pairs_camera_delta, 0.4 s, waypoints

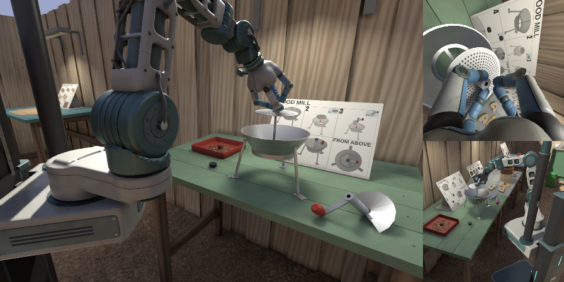R 230 -134 737, 61 58 54, 79 -38 -48, 19, tips 0 -27 156, 11 0 149, 0 12 149, -27 0 156. Base. Camera 373, -1 -96 -29

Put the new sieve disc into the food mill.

position x=+0 y=+7 z=+2 grip=-15 thumb thumb_x=+0 thumb_y=+11 thumb_z=-5 index index_x=-2 index_y=+0 index_z=-2 middle middle_x=+0 middle_y=-2 middle_z=-2 ring ring_x=+19 ring_y=+0 ring_z=-9 | base forward=+0 left=+0 turn_left=+0.0
